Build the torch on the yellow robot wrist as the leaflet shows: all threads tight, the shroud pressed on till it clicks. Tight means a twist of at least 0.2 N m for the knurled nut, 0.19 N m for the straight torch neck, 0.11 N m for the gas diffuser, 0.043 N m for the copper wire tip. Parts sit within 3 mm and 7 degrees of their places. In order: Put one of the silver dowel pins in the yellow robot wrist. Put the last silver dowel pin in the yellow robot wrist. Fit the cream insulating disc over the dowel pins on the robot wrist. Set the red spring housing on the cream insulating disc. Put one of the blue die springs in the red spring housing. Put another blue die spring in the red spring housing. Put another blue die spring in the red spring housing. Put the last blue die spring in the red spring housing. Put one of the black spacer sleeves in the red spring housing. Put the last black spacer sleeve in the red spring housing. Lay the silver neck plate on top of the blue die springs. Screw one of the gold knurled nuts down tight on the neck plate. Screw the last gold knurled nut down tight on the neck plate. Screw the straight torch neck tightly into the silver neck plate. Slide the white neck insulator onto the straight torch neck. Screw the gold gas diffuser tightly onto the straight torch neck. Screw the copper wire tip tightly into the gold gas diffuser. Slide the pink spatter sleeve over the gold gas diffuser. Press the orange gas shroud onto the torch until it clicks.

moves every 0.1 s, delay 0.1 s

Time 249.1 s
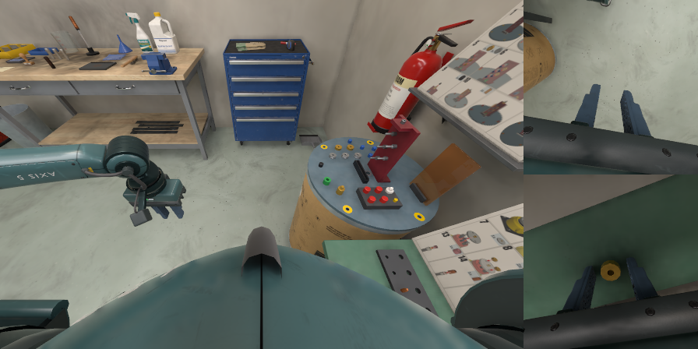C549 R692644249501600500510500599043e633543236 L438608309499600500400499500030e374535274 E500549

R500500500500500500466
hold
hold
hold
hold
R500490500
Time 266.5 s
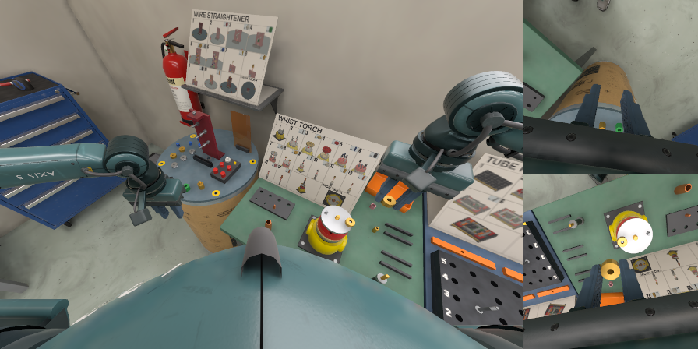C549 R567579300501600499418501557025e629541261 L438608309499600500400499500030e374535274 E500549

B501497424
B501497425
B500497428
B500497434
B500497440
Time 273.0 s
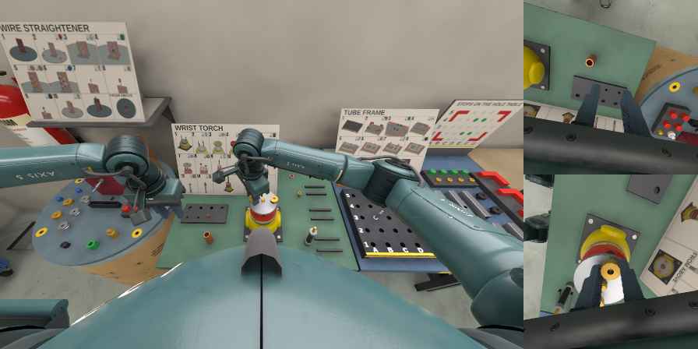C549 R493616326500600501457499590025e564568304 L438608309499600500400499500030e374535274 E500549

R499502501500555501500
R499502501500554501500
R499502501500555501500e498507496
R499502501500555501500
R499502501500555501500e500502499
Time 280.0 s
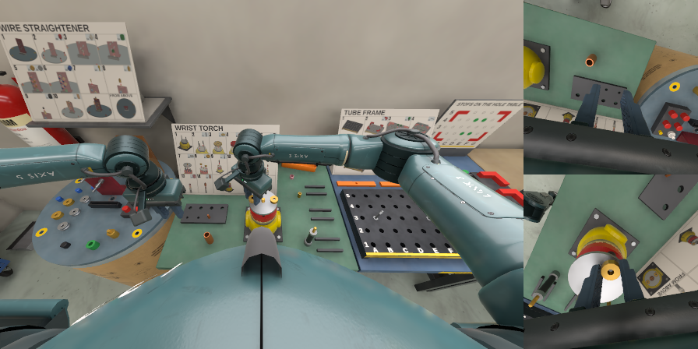C549 R493617326501600501433500574025e565554309 L438608309499600500400499500030e374535274 E500549

R499500500500552501500
R499500500500551501500
R499500500500551501500
R499500500500552501500
R499500500500552501500
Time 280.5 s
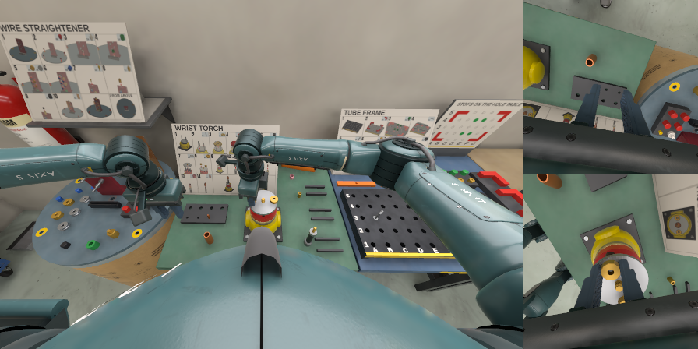C549 R492617326500600501525499597025e565558308 L438608309499600500400499500030e374535274 E500549

R499500500500552501500
R500500500500551500500e498512496
R500500500500551500500
R500500500500552501500
R500500500500552501500
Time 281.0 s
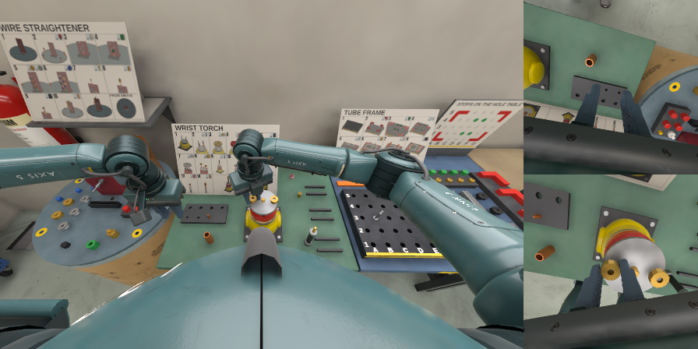C549 R493617326500600501595499532025e565564306 L438608309499600500400499500030e374535274 E500549

R500500500499551501500
R500500500499551500500
R500500500500552500500
R500500500500552500500
R500500500500552500500
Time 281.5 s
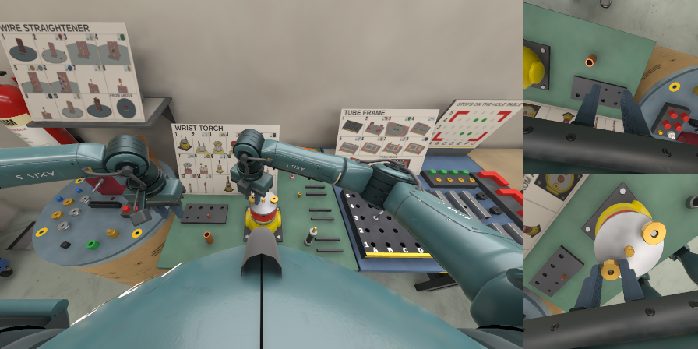C549 R492617326500600501579500438025e564570303 L438608309499600500400499500030e374535274 E500549

R500500500500551501500e495516492
R500500500500551501500
R500500500500548500500
R500500500500530500500
hold
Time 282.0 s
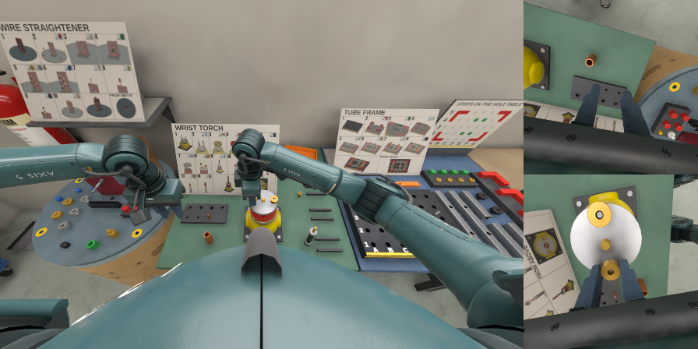C549 R492616326500600501498501400025e561577300 L438608309499600500400499500030e374535274 E500549

hold
hold
R500500500500500500510
R500500500500500500505
hold
hold
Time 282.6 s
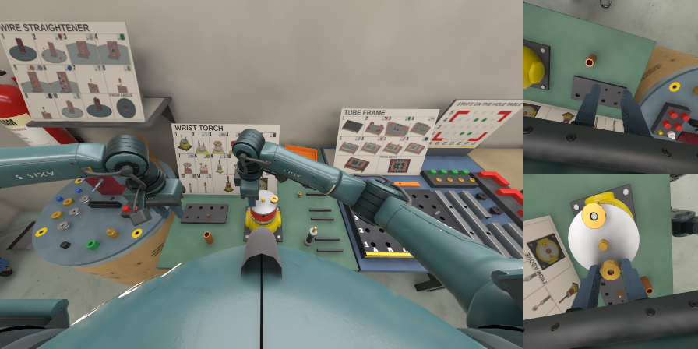C549 R492616326500600501495501400030e561578299 L438608309499600500400499500030e374535274 E500549

R500500500500488500500
R500500500500467500500
R500500500500453500500
R500500500500449500500
R500500500500449500500
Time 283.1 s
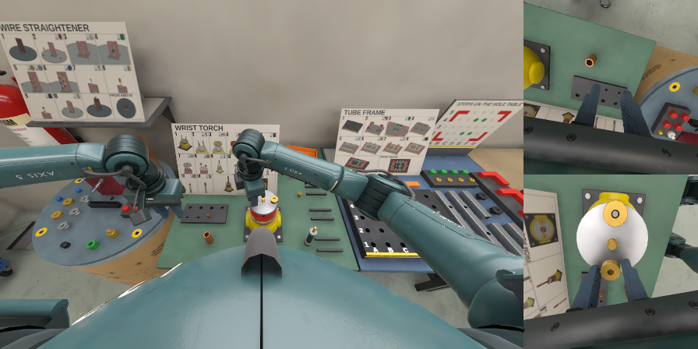C549 R492616326500600501537501407030e562575301 L438608309499600500400499500030e374535274 E500549

R500500500500449500500
R500500500500448500500
R500500500500448500500
R500500500500449500500
R500500500501449500500
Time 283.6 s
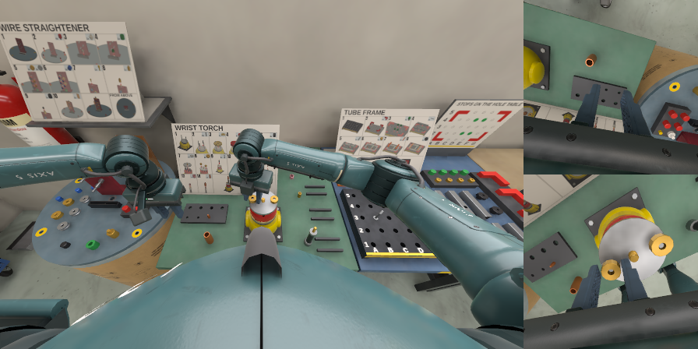C549 R492617326500600500598500480030e564568305 L438608309499600500400499500030e374535274 E500549

R500500500501449500500
R500500500500449500500
R500500500500448500500
R500500500500448500500
R500499500500449500500
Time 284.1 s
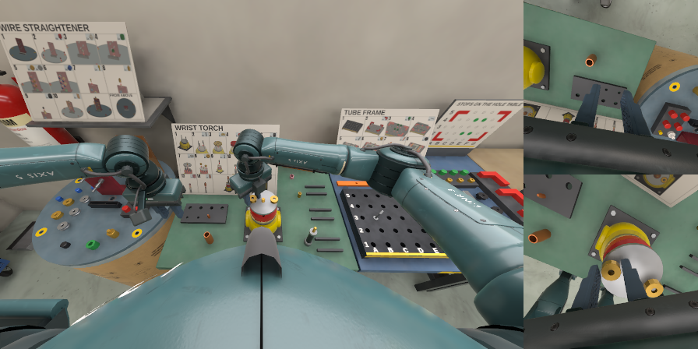C549 R492617326500600501571500571030e565562307 L438608309499600500400499500030e374535274 E500549

R500500500500449500500
R500500500500448499500
R500500500500449500500
R500500500500449500500
R500500500500448500500
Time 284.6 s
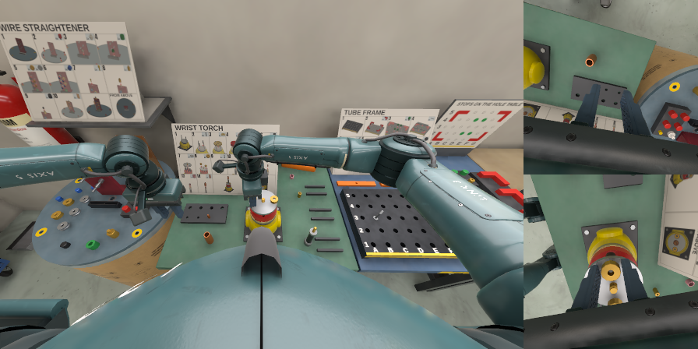C549 R492617326500600500480500598030e565556309 L438608309499600500400499500030e374535274 E500549

R499499500500448500500
R500500500500449500500
R500500500501449500500
R500500500500449500500
R500500499500449500500
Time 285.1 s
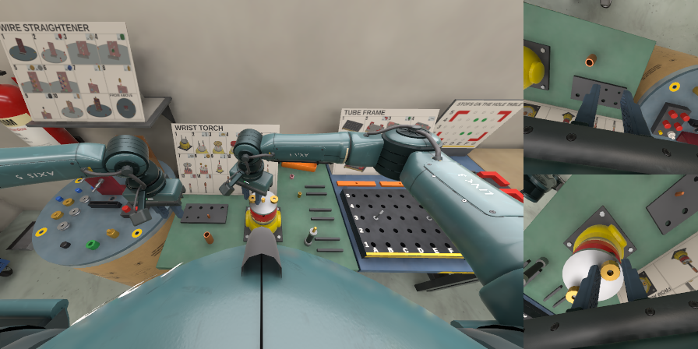C549 R492617326500600501407500537030e565552310 L438608309499600500400499500030e374535274 E500549

R500500500500448500500
R501500500500448499500
R500500500500449500500
R499500500500461500500
R500500500500481500500
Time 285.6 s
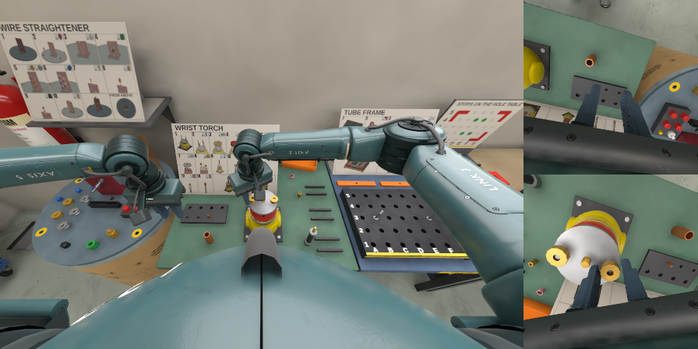C549 R492617326500600500418500443030e565549310 L438608309499600500400499500030e374535274 E500549

hold
hold
R500500500500501500470
hold
R500500500
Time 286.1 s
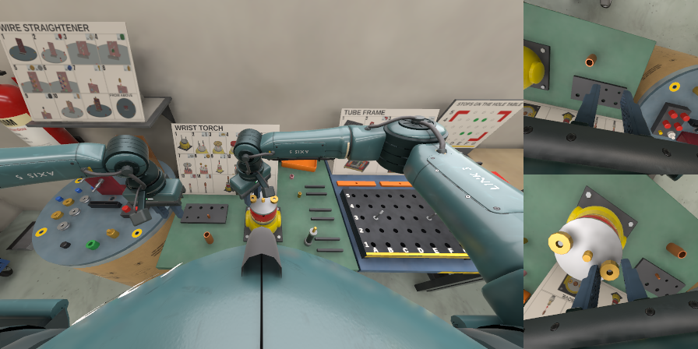C549 R492617326500600500428500430027e565548310 L438608309499600500400499500030e374535274 E500549

hold
R499500499500512500500
R499500499500533500500
R499500499500546500500
R500500499500551500500
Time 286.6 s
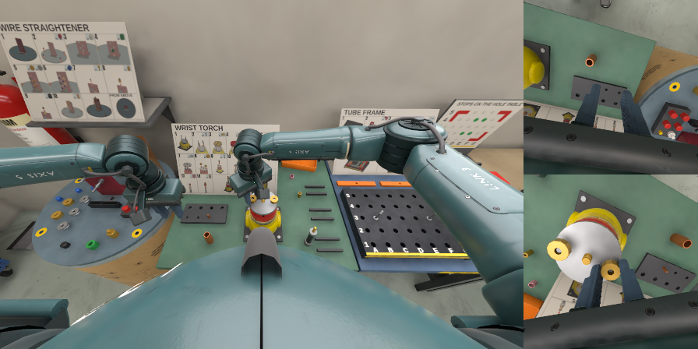C549 R492617326500600500414500449024e565549310 L438608309499600500400499500030e374535274 E500549

R499500499500552501500
R499500499500552501500e501509498
R499500499499552501500
R499500500499552501500
R500500500500552500500
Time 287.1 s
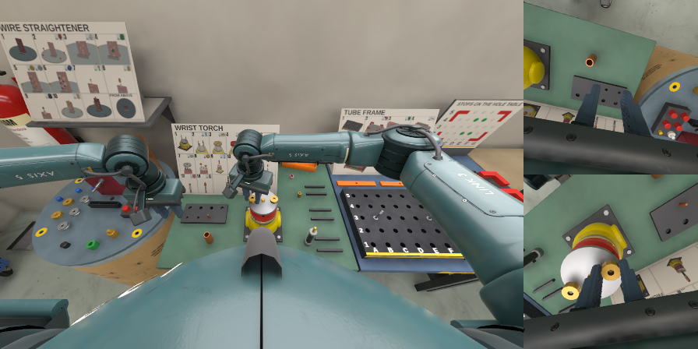C549 R492617326500600501410500543024e565553309 L438608309499600500400499500030e374535274 E500549

R500500500500552500500
R500500500500551501500
R500500500500551501500
R500500500500552500500
R500500500500552500500e500512496
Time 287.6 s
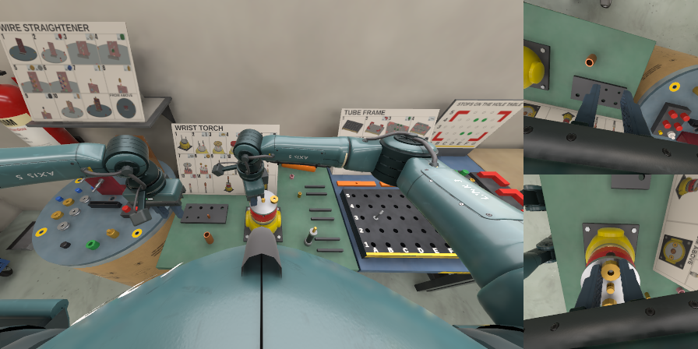C549 R492617326500600500486500599024e566556308 L438608309499600500400499500030e374535274 E500549

R500500500500551501500
R500500500500551501500
R500500499500552500500
R500500499500552500500
R500500499500551500500
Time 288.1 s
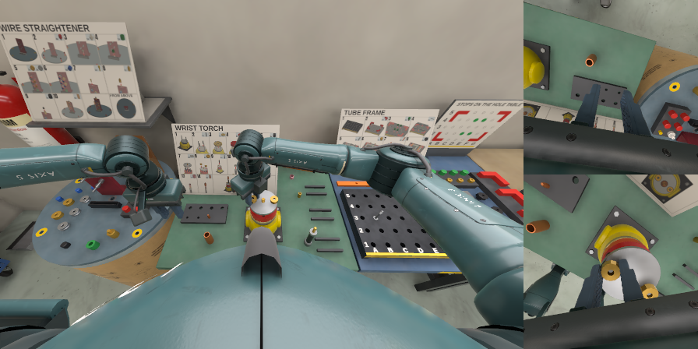C549 R492617326500600501576499565024e565562307 L438608309499600500400499500030e374535274 E500549

R500500499499551500500
R500500499499552501500
R500500499500552501500
R500500499500551501500
R500500499500551501500
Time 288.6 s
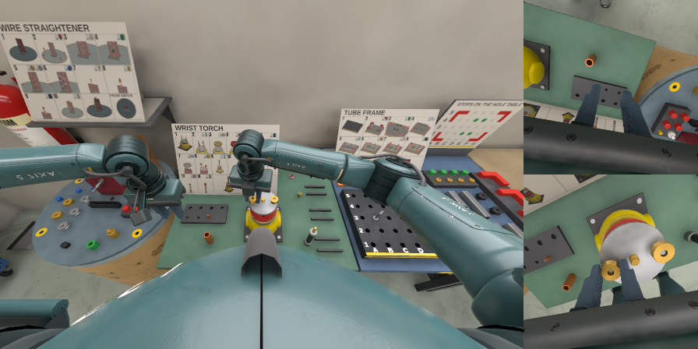C549 R493617326500600501596500473024e564568304 L438608309499600500400499500030e374535274 E500549

R499500499499552501500
R499500500499552501500
R499500500500551501500e495516492
R500500500500551500500
R500500500500540501500
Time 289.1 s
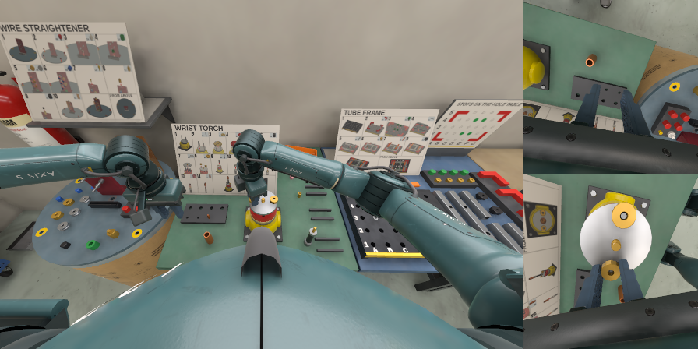C549 R492617326500600501531500405024e562575301 L438608309499600500400499500030e374535274 E500549

R499500500500519501500
hold
R499500500500500500500
hold
R500500500500500500510
R500500500500500500506
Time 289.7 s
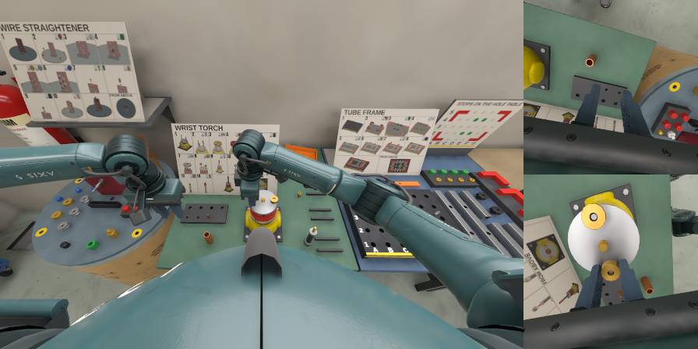C549 R492617326500600501494501400024e561578299 L438608309499600500400499500030e374535274 E500549

hold
hold
R500500500500488500500
R500500500500467500500
R500500500500453500500
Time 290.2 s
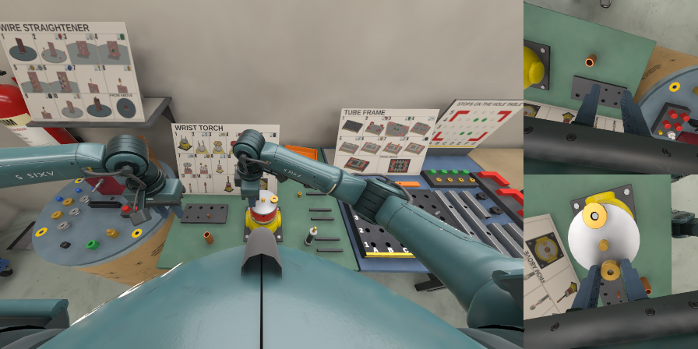C549 R492617326500600500502500400030e561577300 L438608309499600500400499500030e374535274 E500549

R500500500500449500500
R500500500500448500500
R500500500500448500500
R500500500500449500500
R500500500501449500500
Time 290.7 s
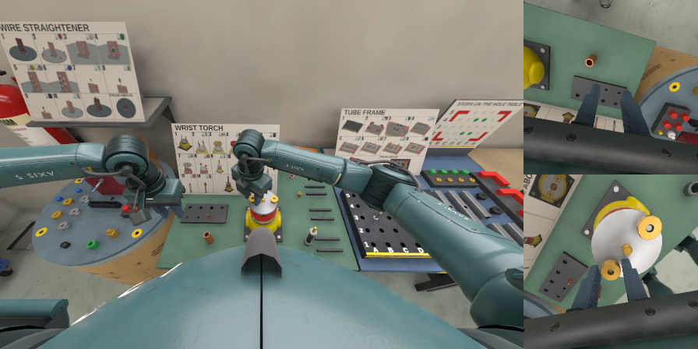C549 R492617326500600500582500443030e564570303 L438608309499600500400499500030e374535274 E500549

R500500500501449500500
R500499500500448500500
R500499500500448500500
R500500500500449500500
R500500500500449500500
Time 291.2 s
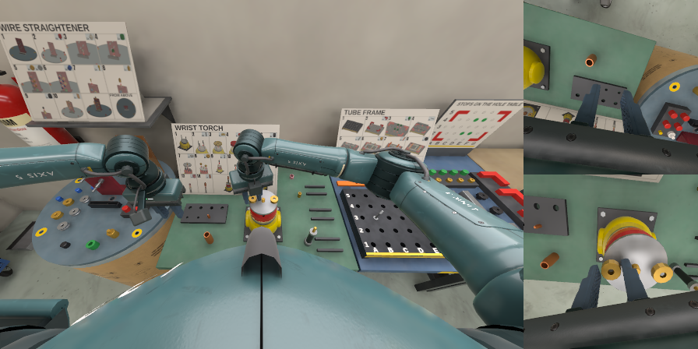C549 R492617326500600501593500538030e565563306 L438608309499600500400499500030e374535274 E500549

R500500500500448500500
R500500500500448500500
R500500500501449500500
R500499500501449500500
R500499500500448499500
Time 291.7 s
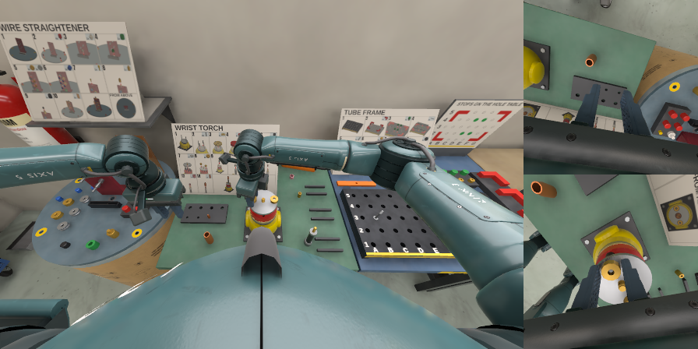C549 R492617326500600501519499598030e566558308 L438608309499600500400499500030e374535274 E500549

R500500500500448499500
R499500500500449500500
R500499500500449500500
R500500500500448500500
R500500500500448500500
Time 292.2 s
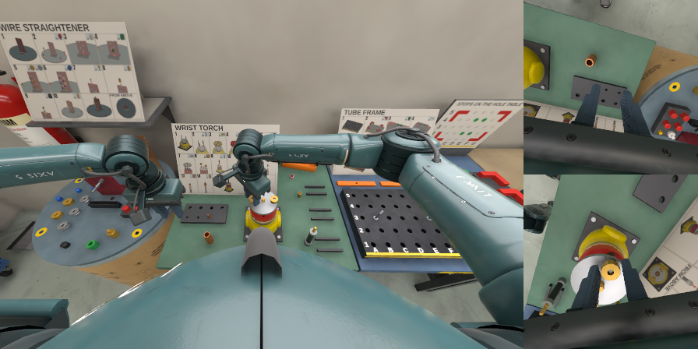C549 R492617326500600501429500570030e565553309 L438608309499600500400499500030e374535274 E500549

R500500500500449500500
R500500500500448500500
R500500500500448499500
R500500500500449499500
R500500500500449500500
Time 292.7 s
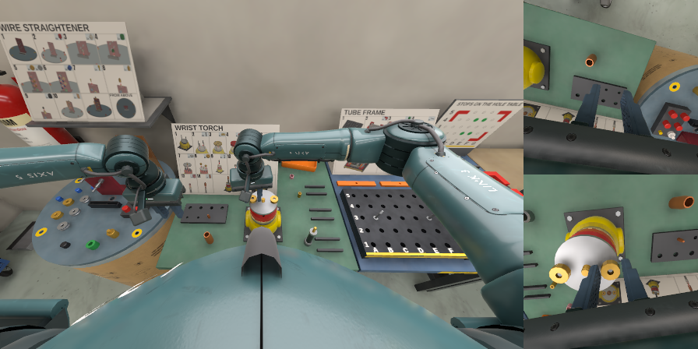C549 R492617326500600501402500479030e565550310 L438608309499600500400499500030e374535274 E500549

R500500500500460500500
R500500500500481500500
hold
hold
R500500500500500500470
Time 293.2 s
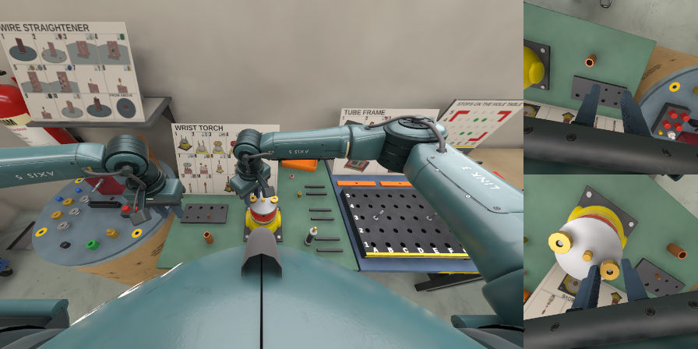C549 R492617326500600500429500430030e565548310 L438608309499600500400499500030e374535274 E500549

hold
hold
hold
R500500499500512500500
R500500499500533500500
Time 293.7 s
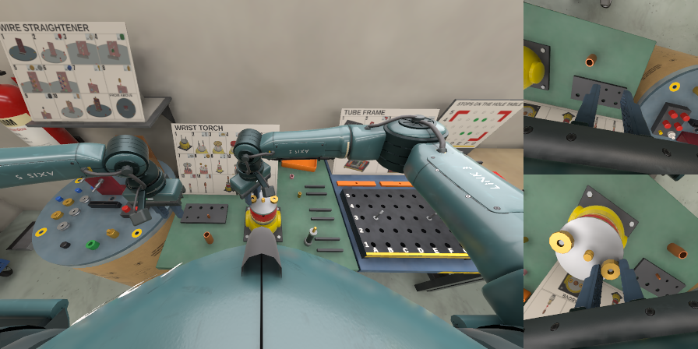C549 R492617326500600501429500430024e565548310 L438608309499600500400499500030e374535274 E500549

R500500499500547500500
R500500499500551500500
R499500499500552501500
R499500499499552501500
R499500499499552501500e502511497
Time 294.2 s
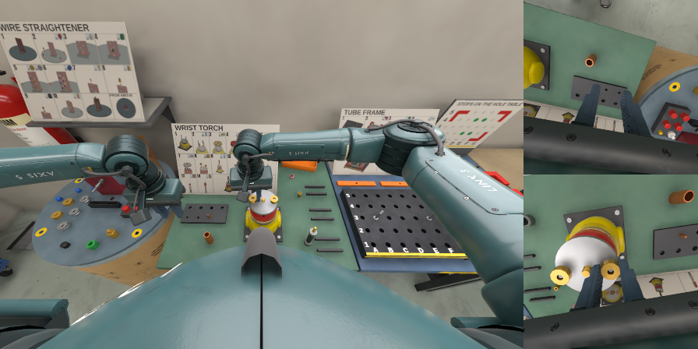C549 R493617326500600501400500504024e565550310 L438608309499600500400499500030e374535274 E500549

R499500499500552501500
R499500499500552500500
R499500499500552500500
R499500499500552501500
R499500500500552501500
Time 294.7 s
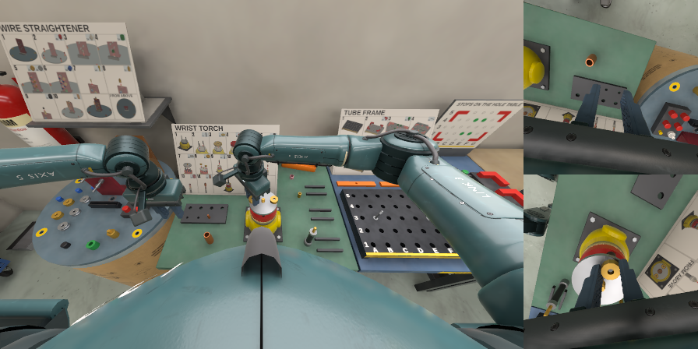C549 R493617326501600501448500586024e565555309 L438608309499600500400499499030e374535274 E500549

R499500500500552501500
R499500500500552501500
R499500500500552501500
R499500500500552501500
R499500500500552501500
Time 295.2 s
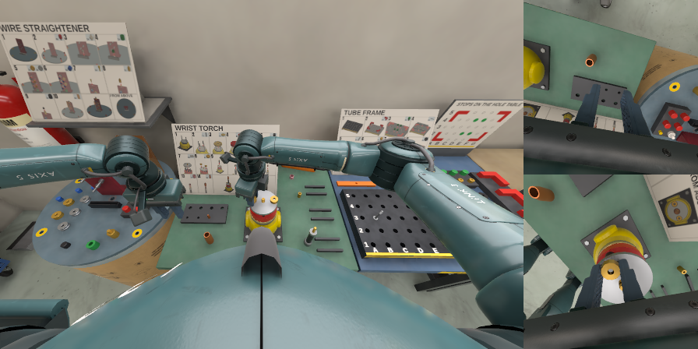C549 R493617326500600501543499590024e565559308 L438608309499600500400499500030e374535274 E500549

R499500500500552501500
R499500500500551501500
R500500500500551501500
R500500500500552501500
R500500500500552501500e498515494
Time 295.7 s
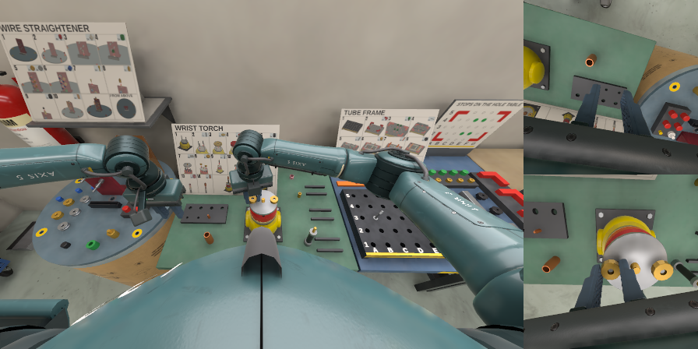C549 R492617326501600501599499513024e565565306 L438608309499600500400499500030e374535274 E500549

R500500500500551501500
R500500500500551501500
R500500500500552501500
R500500500500552501500
R500500500500552501500
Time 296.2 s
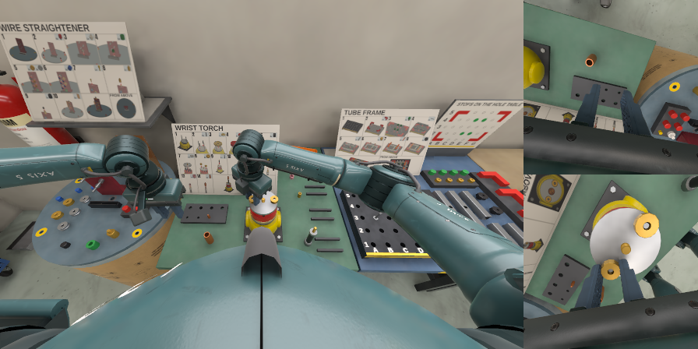C549 R492617326500600500565500424024e563572303 L438608309499600500400499500030e374535274 E500549

R500500500500551500500
R500500500500539500500
R500500500500519500500
hold
hold
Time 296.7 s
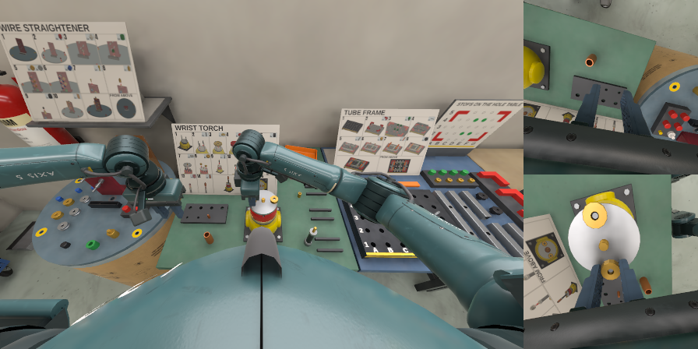C549 R492617326500600501496501400024e561577300 L438608309499600500400499500030e374535274 E500549

R500500500500500500510
R500500500500500500506
hold
hold
R500500500500496500500
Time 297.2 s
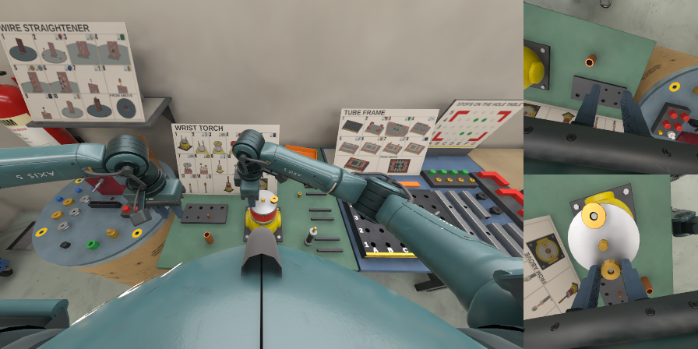C549 R492617326500600501495501400030e561577300 L438608309499600500400499500030e374535274 E500549

R500500500500477500500
R500500500500458500500
R500500500500450500500
R500500500500449500500
R500500500500449500500
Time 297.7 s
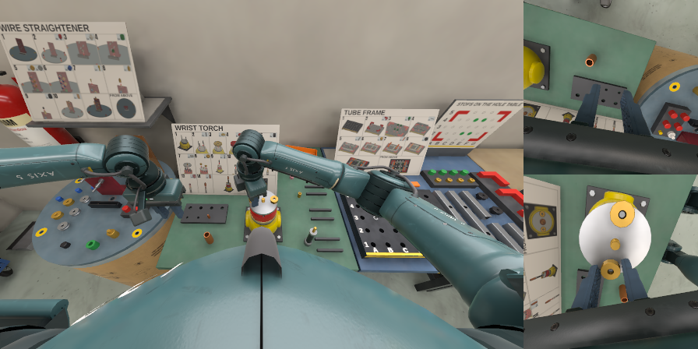C549 R492617326500600501547500412030e563573302 L438608309499600500400499500030e374535274 E500549

R500500500500449500500
R500500500500448500500
R500500500500448500500
R500500500500449500500
R500500500501449500500
